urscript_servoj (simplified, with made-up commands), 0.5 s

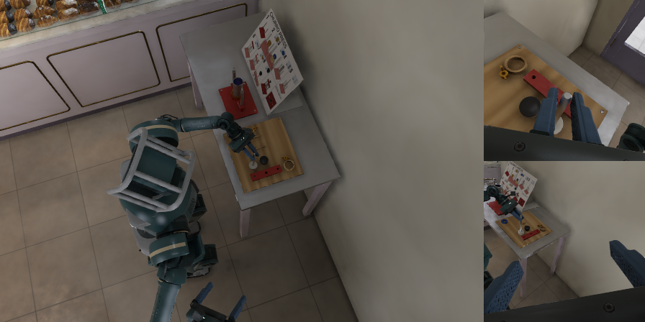R joints 118 124 -51 116 -32 93 -47, 176 -397 545, 69 60 -40, 72 -55 43, 110. L joints 2 32 -6 119 -117 69 -34, 436 159 137, 44 -66 -61, -83 -55 0, 18. Torso joints 440. Base. Camera 193 -478 1819, 10 35 -93, 97 -26 1
right: servoj([2.0589, 2.1704, -0.8839, 2.0244, -0.5663, 1.6309, -0.8149])
right: rq_move(0)
left: servoj([0.0326, 0.5509, -0.1110, 2.0847, -2.0356, 1.2074, -0.5940])
left: rq_move(214)
set_torso([0.440])
set_base([0.000, 0.000, 0.0000])

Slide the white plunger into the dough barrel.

left: servoj([0.0424, 0.5563, -0.1063, 2.1068, -2.0391, 1.2223, -0.5626])
left: rq_move(255)
